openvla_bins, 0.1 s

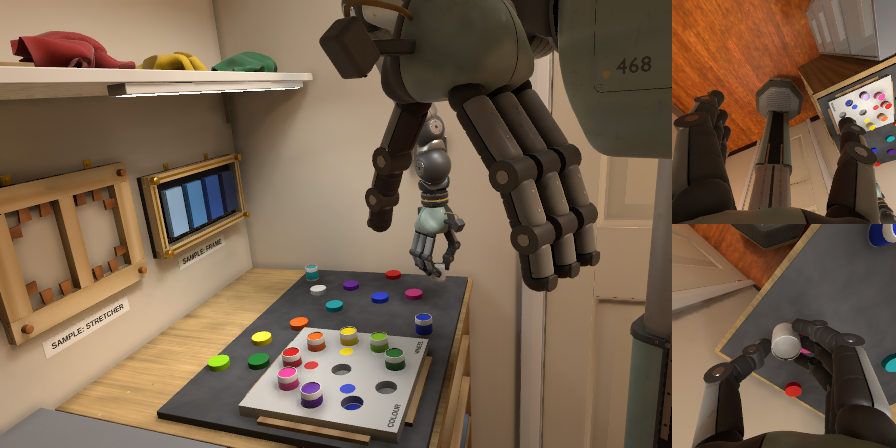R 236 97 1069, 10 96 26, -89 21 -41, 30, tips 0 -22 144, 23 18 146, 0 26 147, -23 18 146. L 80 3 313, 10 96 27, -60 -16 79, 126, tips 0 76 145, 23 -74 147, 0 -74 147, -23 -74 147. Base. Camera 1357, -9 -96 -27

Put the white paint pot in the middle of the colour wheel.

116 133 114 127 124 128 31 128 128 128 128 128 128 128 128 128 128 128 128 128 128 128 128 128 128 255 128 128 128 128 128 128 128 128 128 128 128 128 128 128 128
